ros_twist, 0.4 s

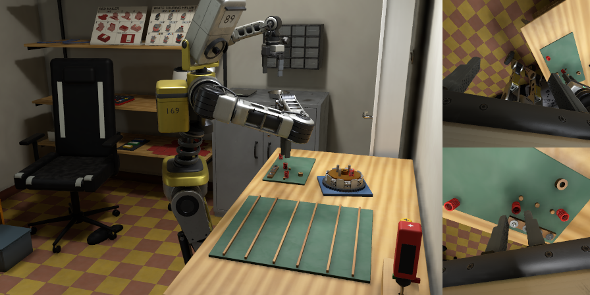R 366 21 74, 0 0 -100, 19 -98 0, 26. L 378 332 351, 0 0 -100, 35 -94 0, 110. Base. Camera -76 -1640 640, 11 95 -30, 99 -12 -1

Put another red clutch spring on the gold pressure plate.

right_twist: {linear: {x: -0.005, y: 0.006, z: -0.021}, angular: {x: -0.01, y: 0.00, z: 0.02}}
right_gripper: {position: 0.026}
left_twist: {linear: {x: 0.000, y: 0.000, z: 0.000}, angular: {x: 0.00, y: 0.00, z: 0.00}}
left_gripper: {position: 0.110}
cmd_vel: {linear: {x: 0.000, y: 0.000}, angular: {z: 0.000}}
